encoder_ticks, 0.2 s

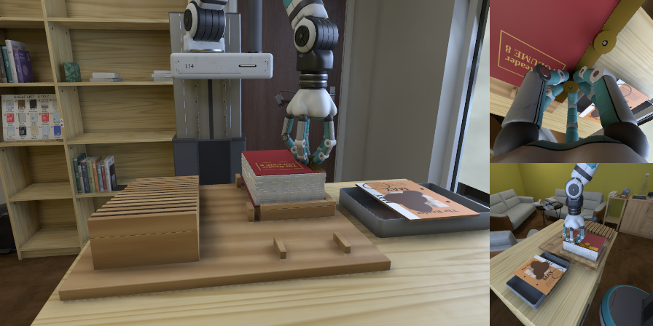R joints -26 46 102 -1 33 -43, 539 230 130, -1 -1 -100, 35 94 -1, 26, tips 0 -20 146, 17 -6 145, 14 14 145, -11 20 146, -22 -6 146. Torso joints 866. Base. Camera 1215 17 303, -96 10 -26, 10 99 -1
1755,2569,3203,2041,2425,1558,26,0,-20,146,17,-6,145,14,14,145,-11,20,146,-22,-6,146,866,0,0,2048

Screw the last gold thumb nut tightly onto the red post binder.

1756,2569,3203,2041,2425,1558,39,0,-26,146,25,-7,146,16,22,146,-17,23,146,-27,-9,147,866,0,0,2048
